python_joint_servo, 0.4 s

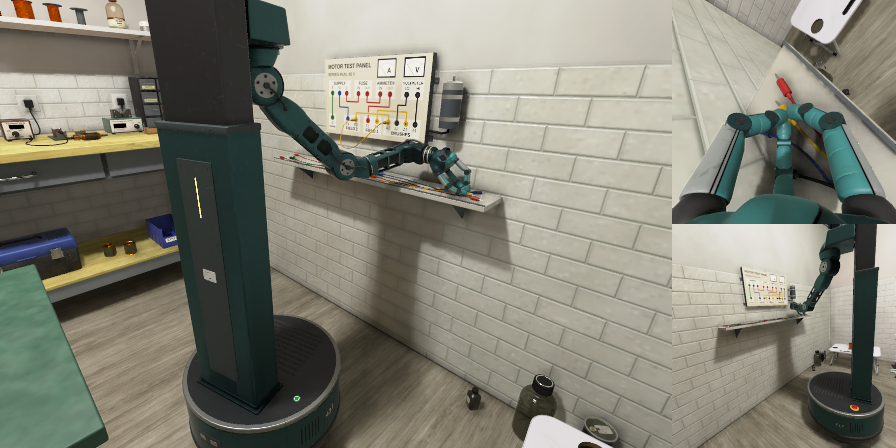R joints 36 40 63 -83 -65 -105, 452 -518 823, -14 -74 -65, 11 64 -76, 2, tips 0 -4 149, 11 6 153, -10 6 152. Torso joints 501. Base. Camera -708 -665 1133, 82 44 -37, 48 -88 1
arm.servo_j([0.629, 0.702, 1.091, -1.450, -1.136, -1.833])
arm.gripper.move(0.002)
arm.move_thumb(0.000, -0.004, 0.149)
arm.move_index(0.011, 0.006, 0.153)
arm.move_middle(-0.010, 0.006, 0.152)
torso.move(0.501)
base.move(0.000, 0.000, 0.000)

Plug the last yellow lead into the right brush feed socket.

arm.servo_j([0.632, 0.709, 1.057, -1.460, -1.112, -1.797])
arm.gripper.move(0.015)
arm.move_thumb(0.000, -0.018, 0.152)
arm.move_index(0.016, 0.009, 0.153)
arm.move_middle(-0.015, 0.009, 0.152)
